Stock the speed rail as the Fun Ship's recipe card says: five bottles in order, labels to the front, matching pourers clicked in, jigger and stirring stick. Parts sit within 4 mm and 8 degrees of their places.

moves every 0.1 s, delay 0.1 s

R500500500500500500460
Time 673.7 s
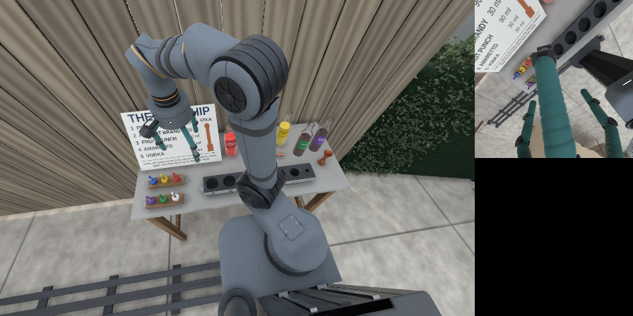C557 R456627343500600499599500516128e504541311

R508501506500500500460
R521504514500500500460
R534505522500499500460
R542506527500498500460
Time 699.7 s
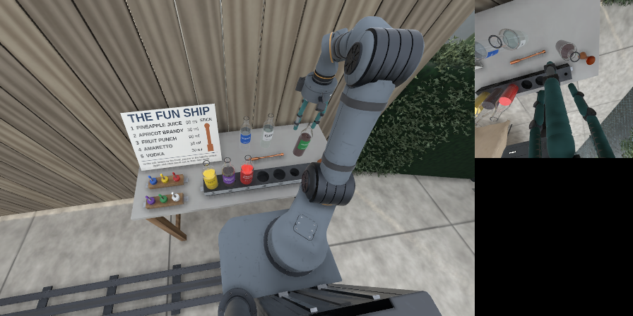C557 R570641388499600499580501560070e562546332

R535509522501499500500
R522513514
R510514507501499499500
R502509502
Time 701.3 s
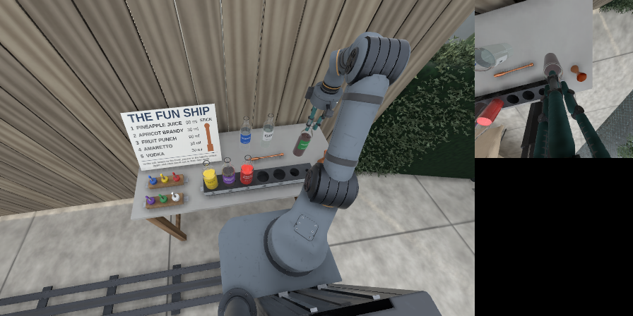C557 R583657396500600500579500561027e571555345

hold
R499498499
R496489497
R490477493
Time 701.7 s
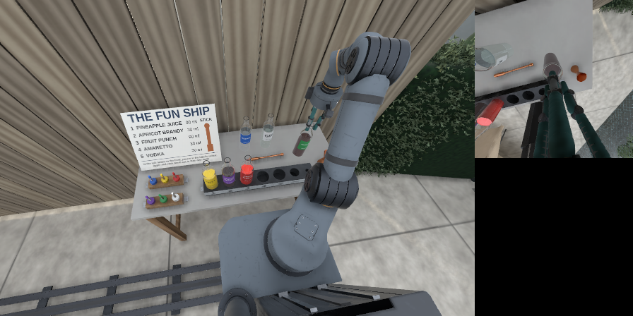C557 R582656395500600500579500561026e571555345

R478470485
R467469477
R461474472
R459479471
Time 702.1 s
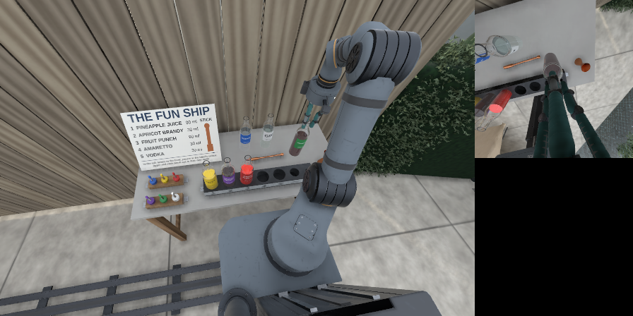C557 R572645388500600501579499561026e565548336

R457484471
R457488470
R457492468
R458495466499501501500e490494474
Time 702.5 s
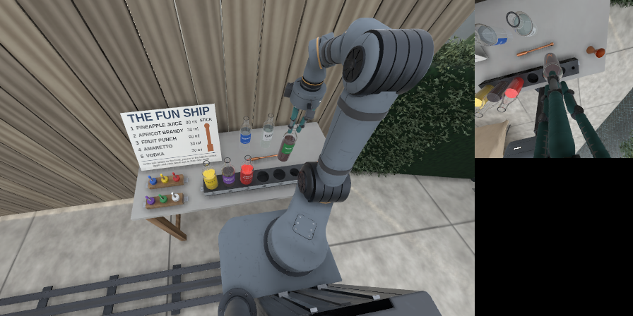C557 R554639375500600501579499561026e557542322

R459496464e493496474
R462497463
R466499466
R471502470
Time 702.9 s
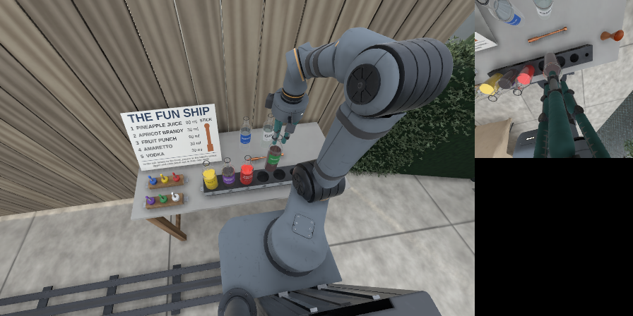C557 R537638360500600501580499561026e553540309

R482506480
R491509490
R497506497
R499501499499500500500
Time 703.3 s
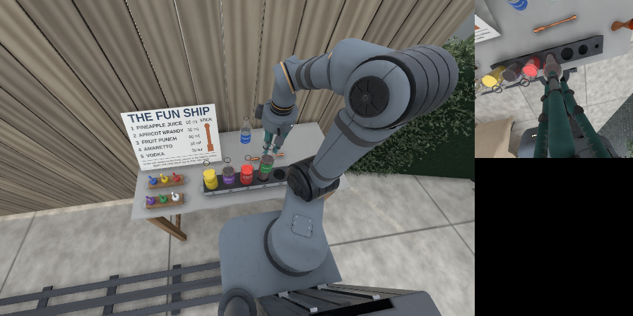C557 R530642352499600500580500561026e552540304

hold
R500498500
hold
R500502500500501500500e503500504
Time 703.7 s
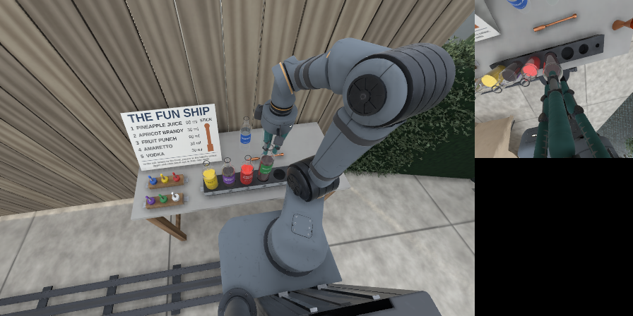C557 R530642352499600500579501561026e551540305

R500507500500503500500e503500506
R500509500e501500507
R500510499e500500508
R500515499e499501511
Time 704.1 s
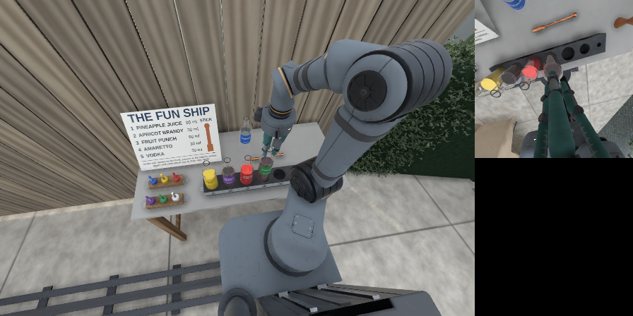C557 R530646353499600500581501559026e552540307

R500519499e498502515
R500519500e498502516
R500516500e498503514
R500508499
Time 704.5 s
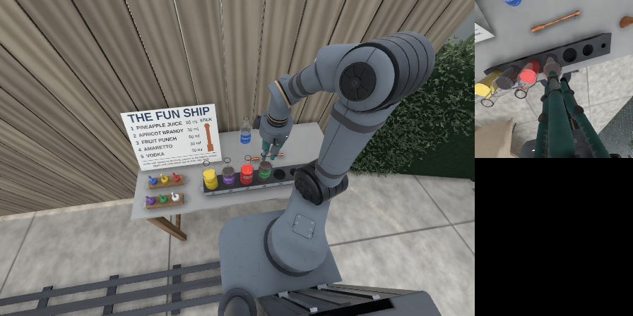C557 R530654352500600500581500559026e551541313

R500501499
hold
hold
R500501500500500500540
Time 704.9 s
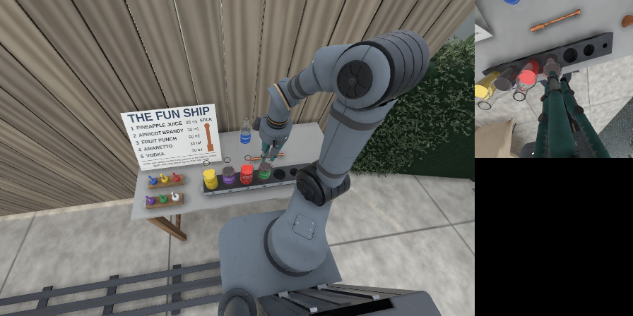C557 R530655352500600500581500559026e551541315

R500500500500500500540
R500500500500500500540
R500500500500500500537
R500499500e505501500
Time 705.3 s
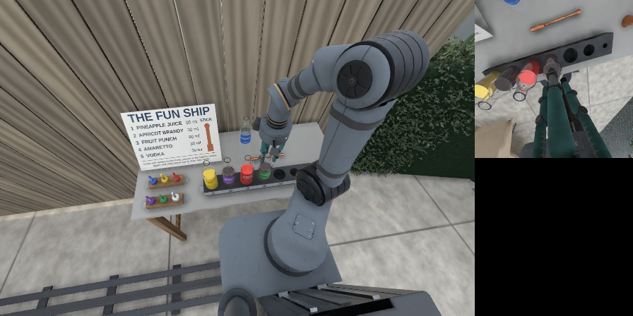C557 R530656353500600500581500559044e551541315

R500497500
R501486500
R499476502
R496474509
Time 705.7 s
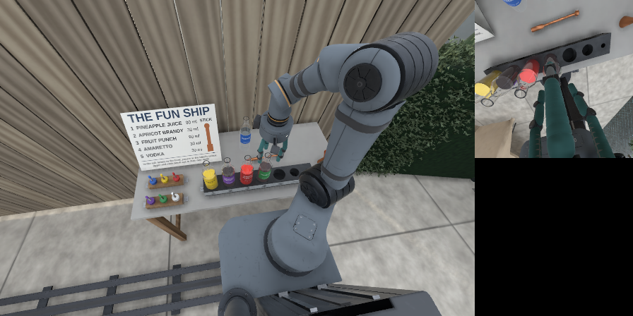C557 R530651353500600500581500559069e553541314

R493477519
R488485532500501500500
R483493543
R481497547500501500500
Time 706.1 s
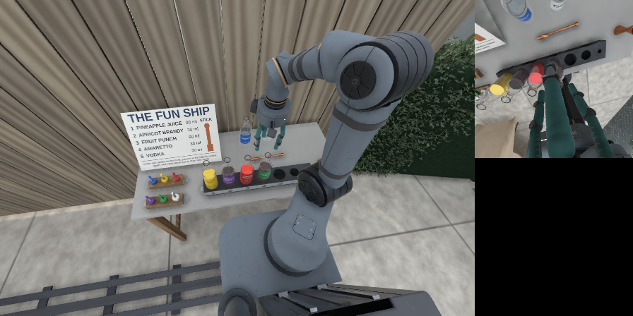C557 R526643363499600500582501558069e552541315

R482498547500501500500
R483497547501501500500
R482497547501501500500
R482497547501501500500
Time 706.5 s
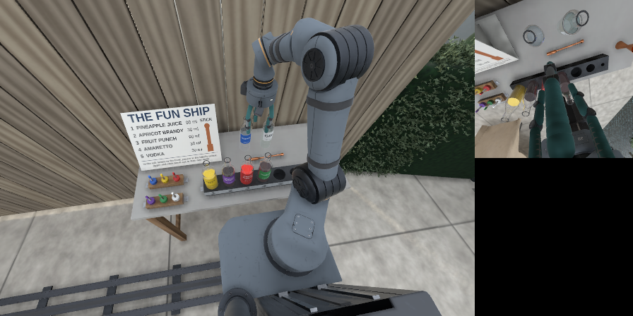C557 R518641383499600499582501557069e542546332

R482499546502501500500
R485504541502501500500
R488509532501501500500
R493513520
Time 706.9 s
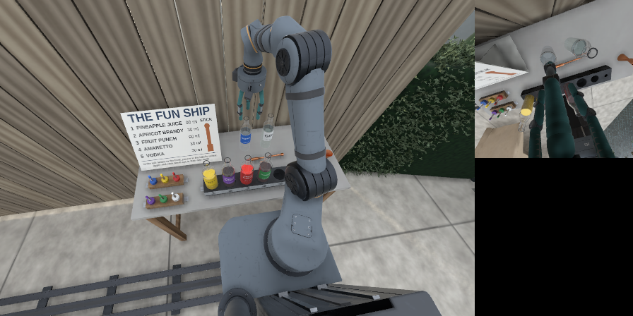C557 R511642401499600499583501555069e534554347

R496514509
R499508502
R500502500
hold
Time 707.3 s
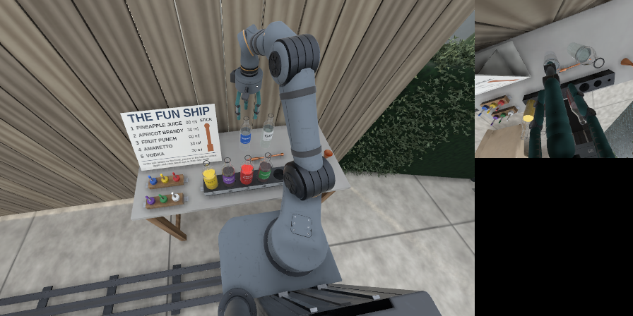C557 R510647405499600499583501555069e531558353

hold
R500512500501500500460
R499523500501500500460
R499525499500500500460
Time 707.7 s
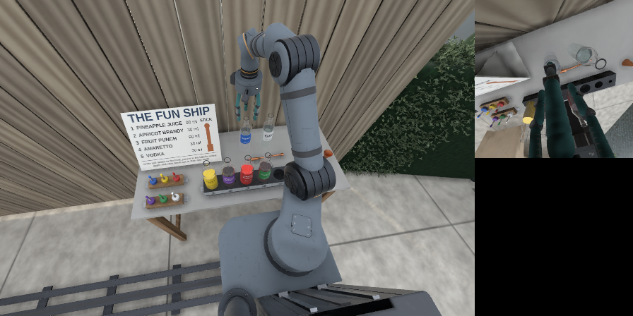C557 R509650405499600500583500555064e531558353

R500520500500500500460
R500511500500500500461
hold
hold
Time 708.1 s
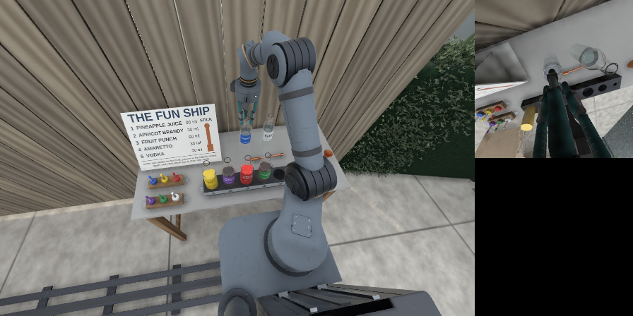C557 R509657405500600500583500555031e530560355

hold
R503492497
R507485493
R517480483
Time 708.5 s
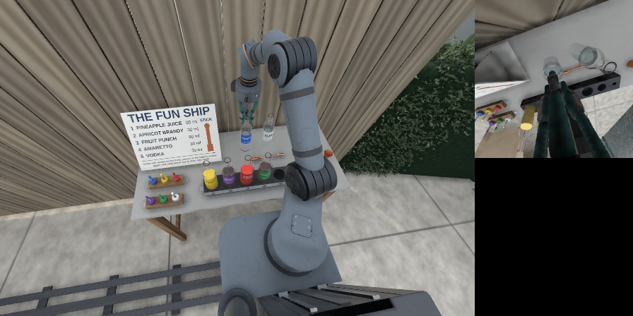C557 R510655404500600500583500555027e531560354

R527479473
R533480466500499500500
R535482465
R536483465499499500500
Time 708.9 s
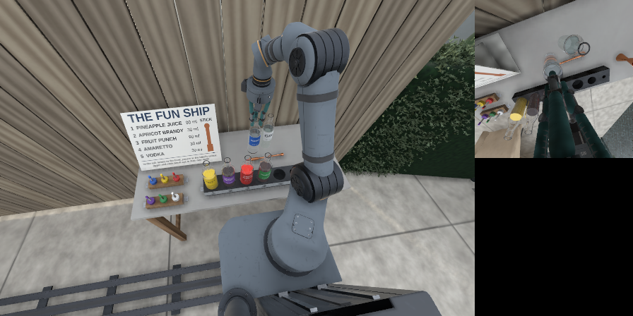C557 R522648393500600502583499556026e539551343

R535483465498499500500
R535483464498499500500
R533485462499499500500
R530488459499499500500
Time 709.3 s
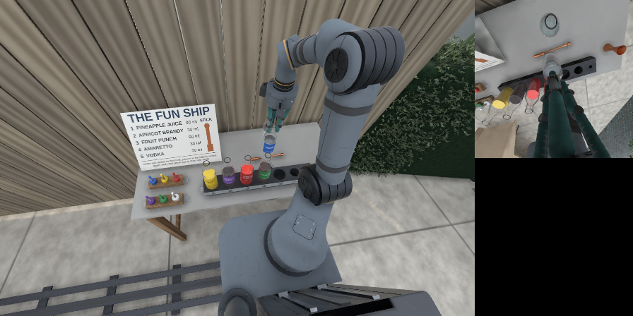C557 R537641377499600501582500557026e551544327

R526492457499499500500
R522497459
R517501465e516498471
R510505478
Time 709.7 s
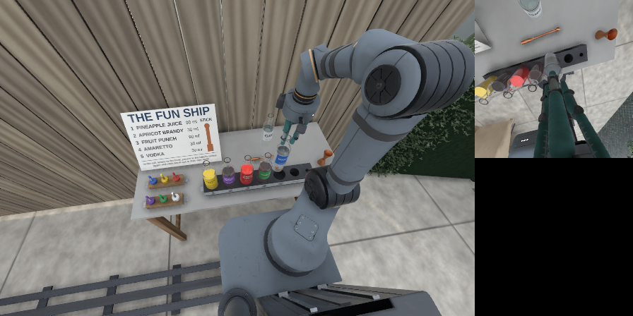C557 R548639360499600502581500558026e559540309

R505508489
R501506497499499500500
R500501499
hold
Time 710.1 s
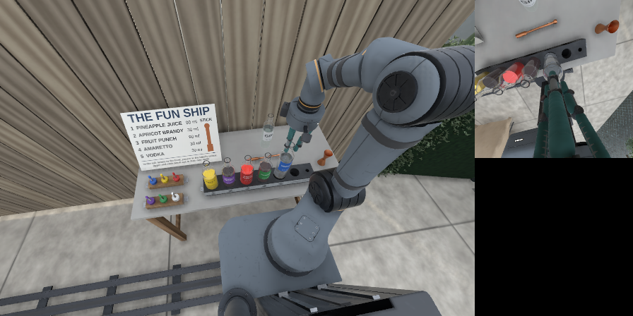C557 R550642355499600500581500559026e562540305

hold
R500503500
R500507500500500501500
R500509500
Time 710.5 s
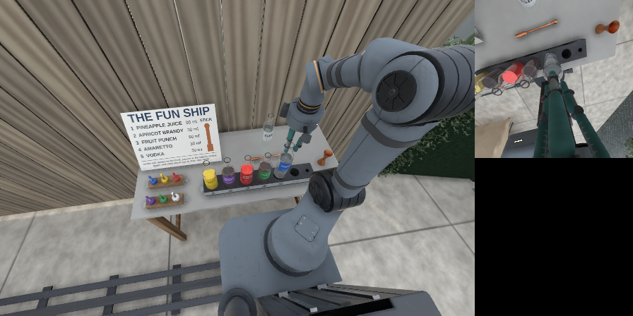C557 R550644356499600500581500559026e562540305

R501510500
R500515499
R499519499
R500520500
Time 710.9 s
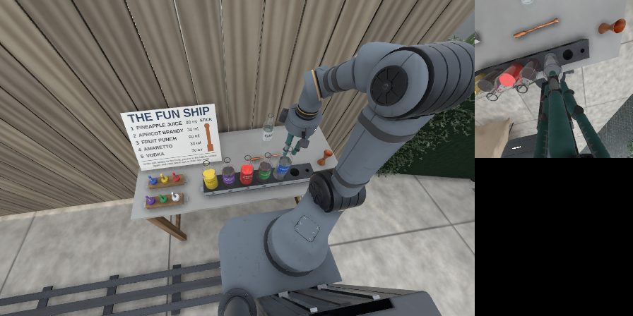C557 R551650356499600500581501559026e562541309

R500516500
R500508500
hold
R500500499
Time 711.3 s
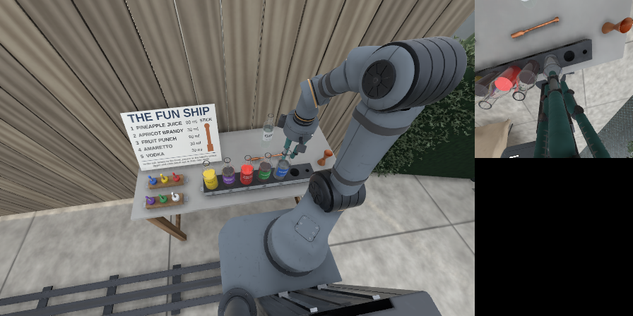C557 R551655356499600500581501559026e561541313

hold
hold
hold
hold
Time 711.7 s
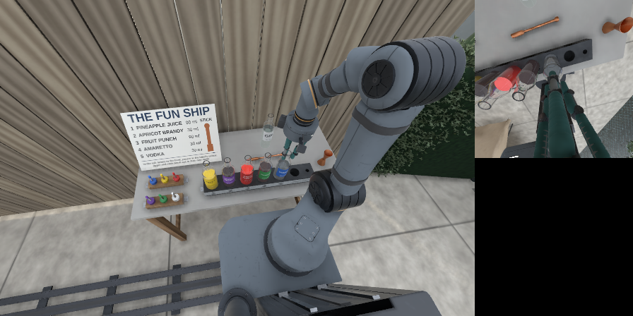C557 R551655356499600500581501559026e561541313

hold
R500500500
hold
R500498500
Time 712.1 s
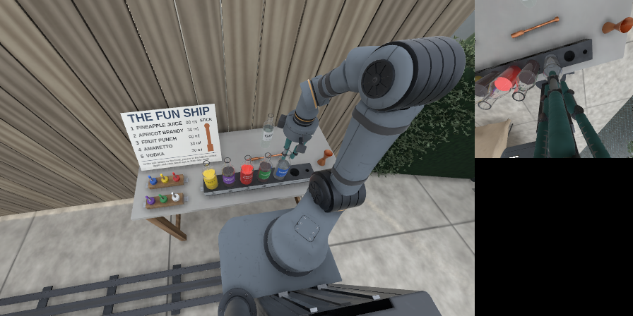C557 R551656356499600500581501559026e561541314

hold
hold
hold
hold
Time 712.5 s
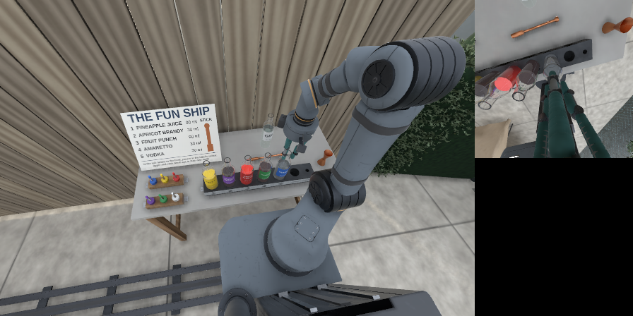C557 R551655356499600500581501559026e561541313

hold
R500500500500500500520
R500499500
hold
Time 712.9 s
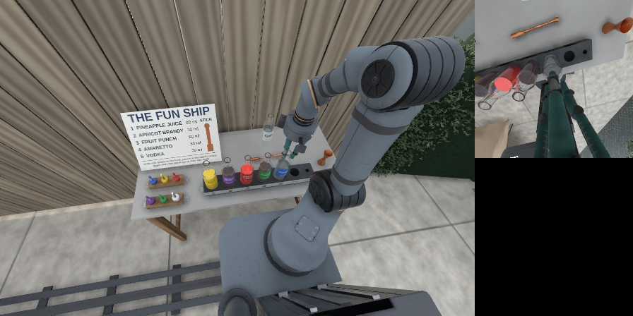C557 R551656356499600500581501559026e561541314

hold
R500498499
R500495499
R499485500
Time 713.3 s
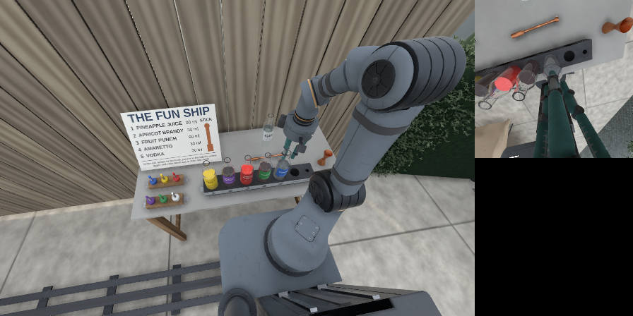C557 R551655356499600500581501559031e561541313

R497475501
R485474504
R470480507
R456490512
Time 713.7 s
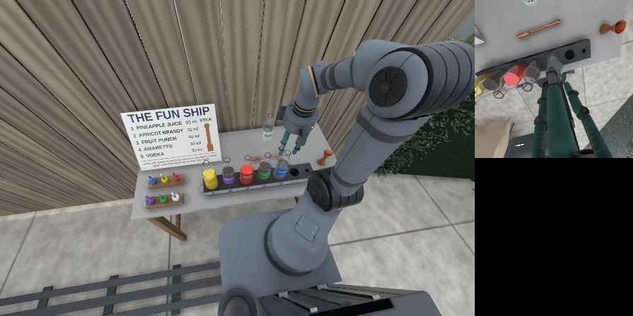C557 R546645357498600501581501559046e560541308

R448498514
R445503513500499500500
R444506511
R444509508
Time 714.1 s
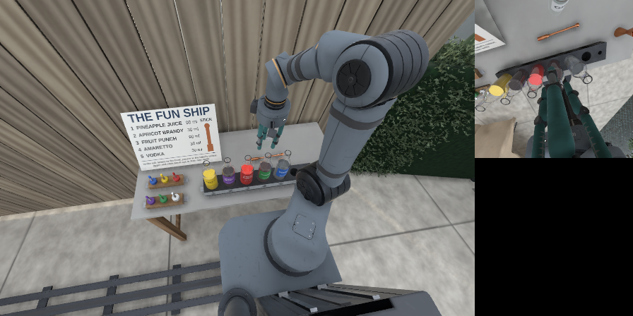C557 R524645362499600500580500559046e551541316

R445512506500499501500
R445515504
R446517502
R446518499501499501500
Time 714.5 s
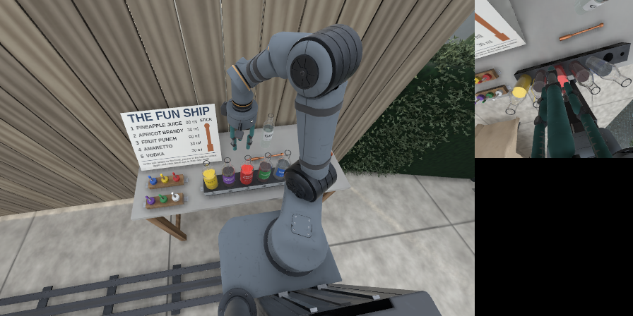C557 R500650364500600499580501560046e535544326

R446519497
R447519496501499501500
R447518495
R447518494500499501500
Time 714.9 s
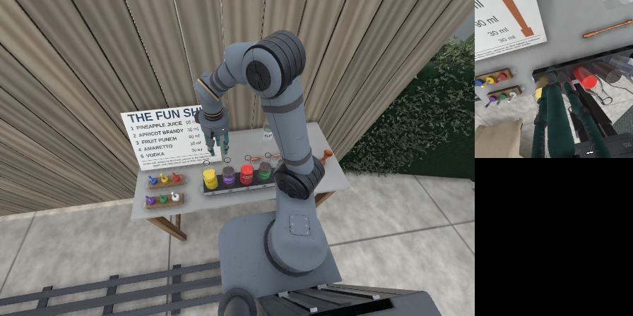C557 R477658362500600500579500561046e516548332

R447517493
R446516492
R446516490
R447515489501499501500
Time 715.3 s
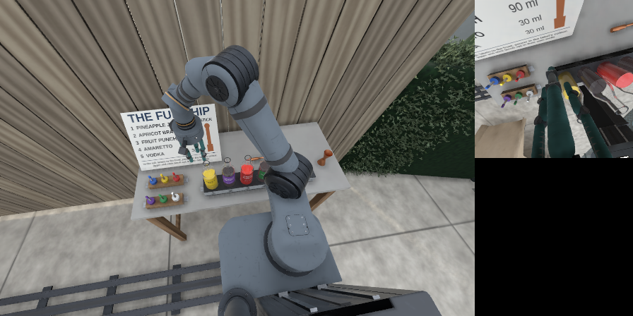C557 R454666359500600499579500561046e497556334

R447515489
R448516489
R448519489
R451523489e462533496
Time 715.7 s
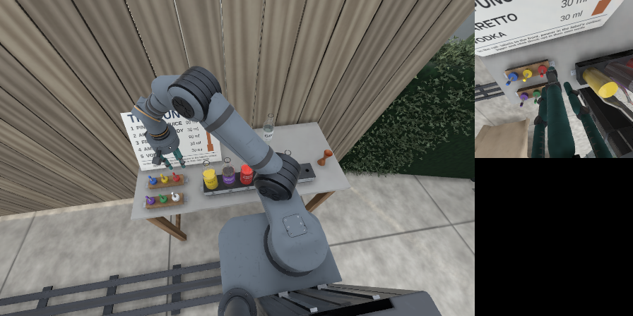C557 R431673353501600499578500562046e478565333

R454529490e464534495
R465535493e469534497
R475538496
R487534499
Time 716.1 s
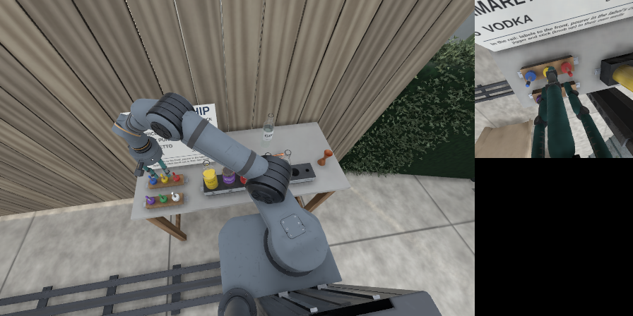C557 R414686349501600500578499562046e462580331

R496528501
R500522502500499501500
R501517501500499501500
R500510501
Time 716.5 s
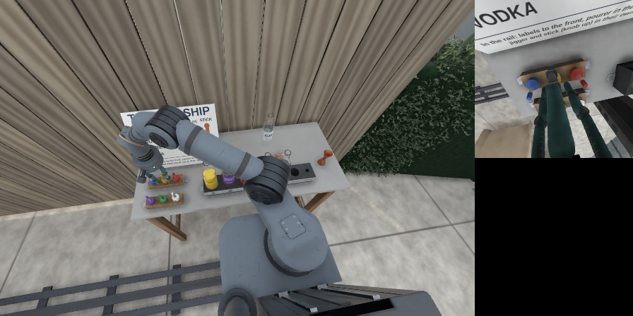C557 R411698349500600500578500563046e456589331

hold
hold
R501500500
hold
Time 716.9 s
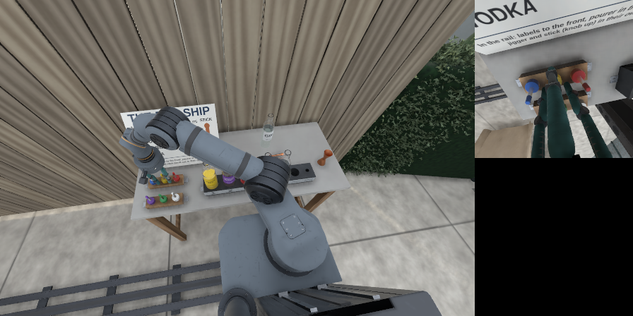C557 R411699349500600500578500563046e456591332

R500502500
R500503501
hold
hold
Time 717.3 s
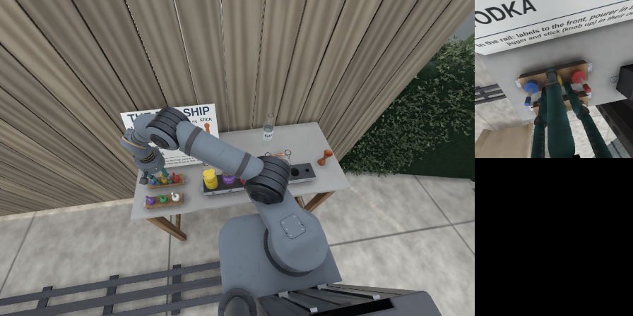C557 R412700349500600500578500563046e456591332

hold
R501500500500500500472
hold
R500500500
hold
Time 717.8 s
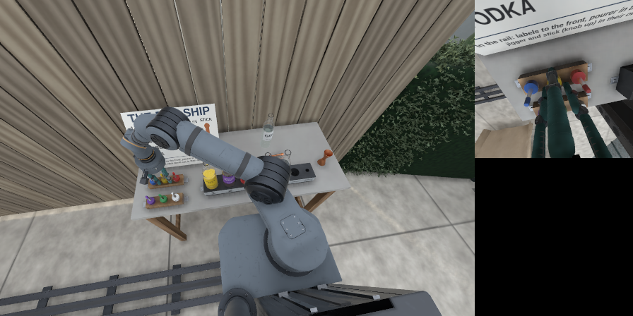C557 R412700349500600500578500563039e456591332

hold
hold
hold
hold
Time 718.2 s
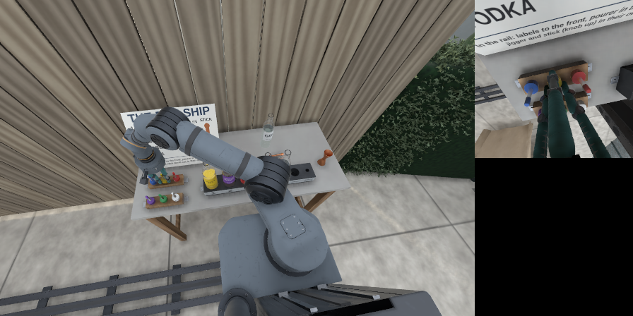C557 R412700349500600500578500563030e456591332

R500491500
R501476500
R507463498
R516455496
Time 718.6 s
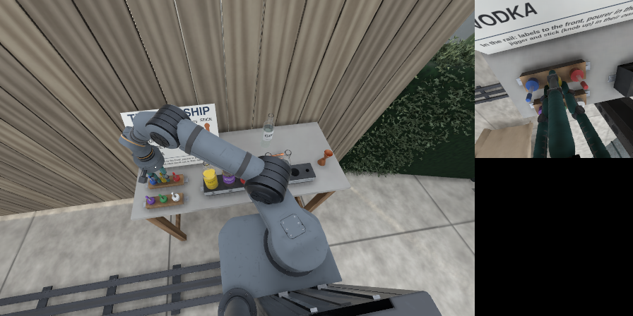C557 R412695349499600500578501563030e458588331

R524454494
R531456493
R536459493
R538461493
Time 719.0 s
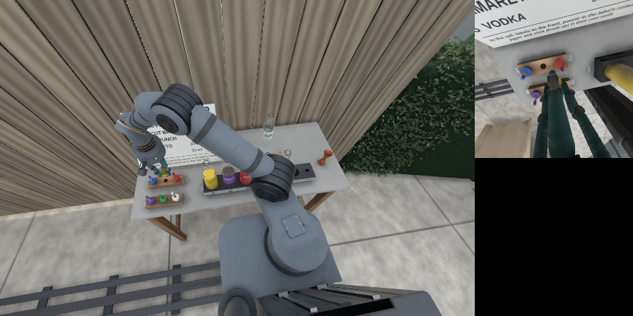C557 R421676347498600501578501563030e469571329

R539462494
R540462495
R541463495
R542464496
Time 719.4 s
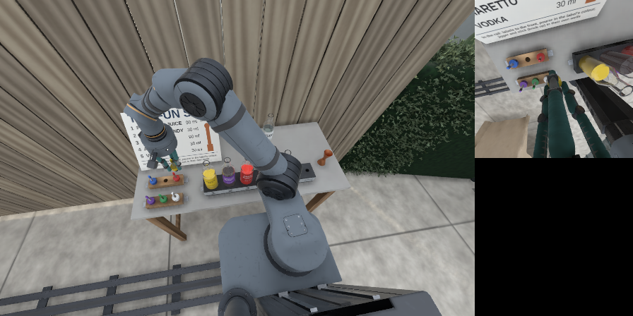C557 R438659345498600501578501563030e487556326

R543467496
R546470497
R544475498
R539482498
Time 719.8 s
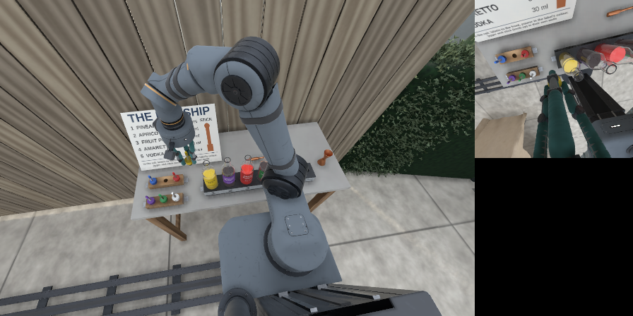C557 R457644343498600501578501563030e507546321

R529493498
R517503499
R507507500
hold
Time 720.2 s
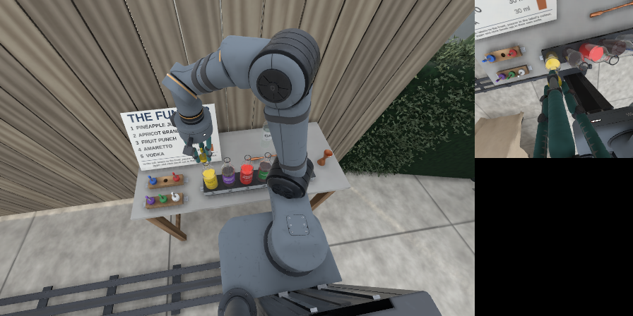C557 R469641343499600500578501563030e518543319

hold
hold
R501500500
R500502500
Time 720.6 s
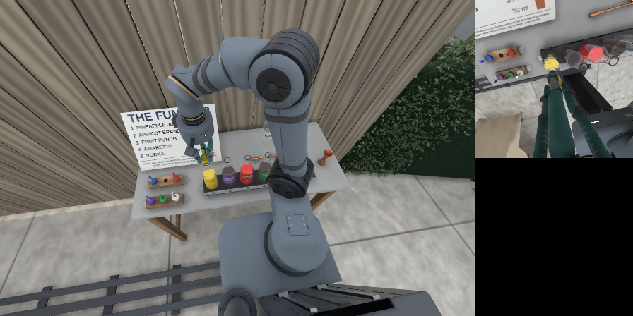C557 R470642343500600500578500563030e518543319

R500505501
R500506501
R500506500
R500505500
